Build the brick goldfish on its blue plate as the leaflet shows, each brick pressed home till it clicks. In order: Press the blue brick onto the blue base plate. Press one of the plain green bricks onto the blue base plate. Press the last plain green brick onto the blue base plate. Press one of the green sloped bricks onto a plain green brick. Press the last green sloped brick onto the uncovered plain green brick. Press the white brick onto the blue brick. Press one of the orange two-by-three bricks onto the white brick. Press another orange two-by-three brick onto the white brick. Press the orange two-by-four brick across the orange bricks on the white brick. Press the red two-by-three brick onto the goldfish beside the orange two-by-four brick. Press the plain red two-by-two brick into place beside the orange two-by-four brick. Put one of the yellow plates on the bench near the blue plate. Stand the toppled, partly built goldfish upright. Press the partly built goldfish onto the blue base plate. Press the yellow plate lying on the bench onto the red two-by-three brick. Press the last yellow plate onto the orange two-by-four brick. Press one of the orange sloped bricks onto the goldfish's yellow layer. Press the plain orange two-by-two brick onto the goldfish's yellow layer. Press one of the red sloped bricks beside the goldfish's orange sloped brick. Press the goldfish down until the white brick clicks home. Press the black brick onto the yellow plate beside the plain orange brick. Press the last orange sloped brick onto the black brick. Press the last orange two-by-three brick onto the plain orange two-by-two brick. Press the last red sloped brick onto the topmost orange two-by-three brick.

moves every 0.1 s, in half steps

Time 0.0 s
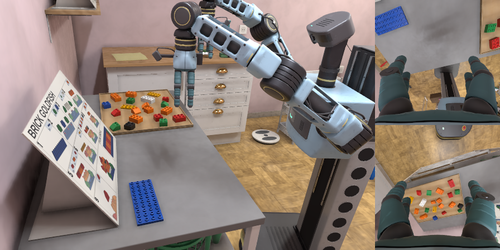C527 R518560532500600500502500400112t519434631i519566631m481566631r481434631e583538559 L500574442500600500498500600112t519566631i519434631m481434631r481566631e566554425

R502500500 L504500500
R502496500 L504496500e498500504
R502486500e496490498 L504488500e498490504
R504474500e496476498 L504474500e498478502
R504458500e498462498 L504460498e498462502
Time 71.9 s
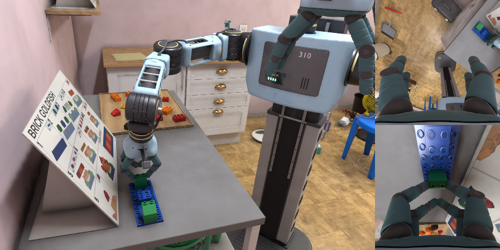C527 R471618406489596525406498467025t519480630i519521631m481505626r481495626e486553468 L550529349500600500420500560112t519566631i519434631m481434631r481566631e603509391

hold
R500512502
R500504502
R502500502
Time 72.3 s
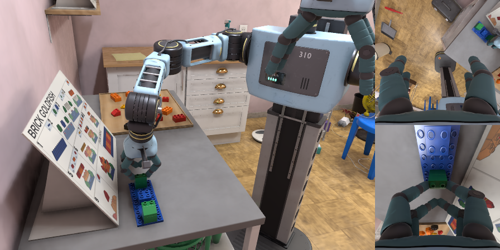C527 R471618406489596525406498467025t519480630i519521631m481505626r481495626e486553468 L550529349500600500420500560112t519566631i519434631m481434631r481566631e603509391

R502498502
R502498502
hold
hold
R502498502t500516494i500475490m500489494r500512494
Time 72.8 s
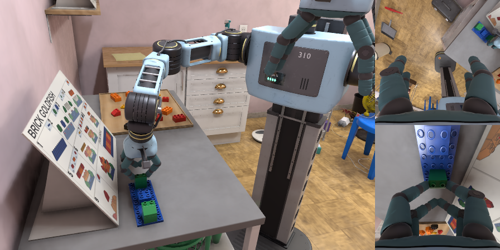C527 R471618406489596525406498467025t519480630i519521631m481506626r481494626e485553468 L550529349501600500420500560112t519566631i519434631m481434631r481566631e603509391

Rt500506498i500491497m500496498r500504498
R502496502t500499500i500501500m500501500r500499500
Rt500497500i500503500m500503500r500497500
R502488502t500495500i500504500m500505500r500495500
R502476504t500490500i500509500m500516503r500484503
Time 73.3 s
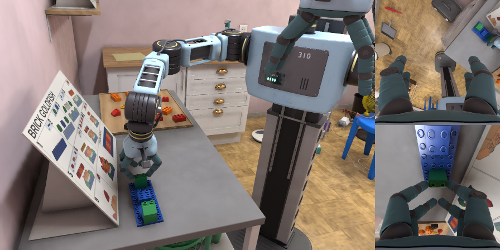C527 R471617406489596526406499467034t519475630i519525631m481510626r481490626e485552468 L549529349501600500420500560112t519566631i519434631m481434631r481566631e603509391

R502450514500504500500t500492501i500507500m500518504r500482504
R501426530498512500500t500497501i500503500m500516504r500484504
R498420572498530500500m500510502r500490502
R492424612496548500500m500506501r500494501
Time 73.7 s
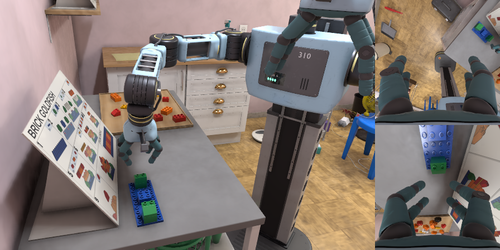C527 R470607412491596525403498475044t519470631i519530631m481527630r481473630e482548473 L550529349500600500420500560112t519566631i519434631m481434631r481566631e603509391

R489442648494562498500e443472646
R489458666492570498500e451486667
R491472672492574498500e468492677
R492482674494576498500 Le498502498
